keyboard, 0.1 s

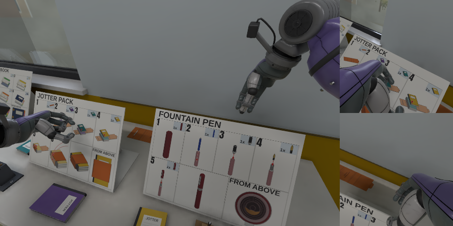R 203 219 374, -34 91 -23, 32 34 88, 36, tips 15 21 124, 21 73 125, 4 73 125, -12 73 122. L -291 296 370, 68 64 34, 45 0 -89, 34, tips 15 -13 109, 15 -80 110, 6 -44 74, -10 -41 66. Base. Head 19 33. Camera 528, 0 54 84, 100 0 0

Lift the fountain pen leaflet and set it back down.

R> a8 f2 w4 k2 q2 l1
